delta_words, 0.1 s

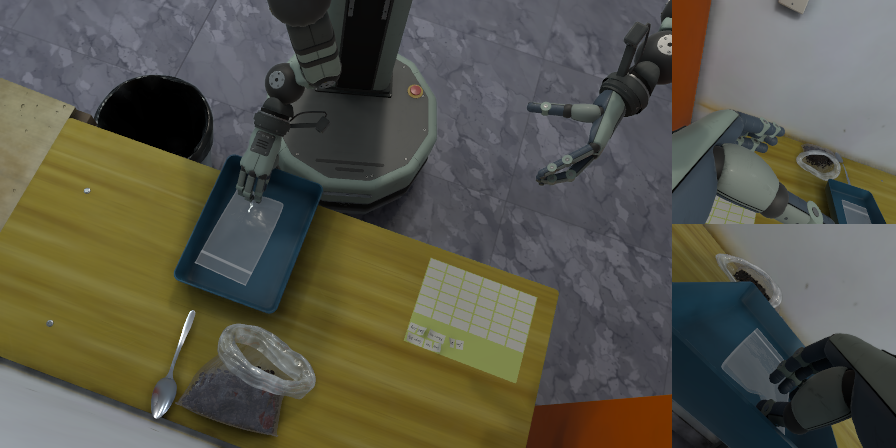R -74 981 408, -14 91 -40, -32 -42 -85, 18, tips 13 24 105, 17 55 106, 3 55 106, -10 55 102. L 326 677 368, -95 32 -4, -6 -8 99, 81, tips 13 10 103, 18 -89 104, 3 -89 105, -11 -90 102. Camera 1715, 6 94 33, 100 -7 0

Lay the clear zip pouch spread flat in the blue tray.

R right 1 up 15 away 6 tipaway 4 ccw 1 tipright 1 open 1t500500500i500500500m500500500 L right 1 tipaway 0
